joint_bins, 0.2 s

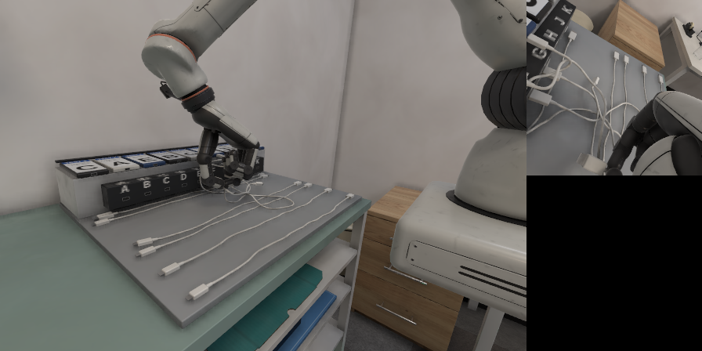R joints -29 35 94 -46 91 117, 541 180 63, -1 12 -99, -31 -94 -11, 0, tips 24 56 155, 27 73 157, 9 62 99, -14 58 88, -31 57 80. Torso joints 507. Base. Camera 122 546 254, 62 -74 -27, -76 -65 5

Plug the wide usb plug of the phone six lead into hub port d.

129 135 121 128 114 115 0 128 128 128 128 128 128 128 128 128 128 128 129 128 128 129 128 128 128 128
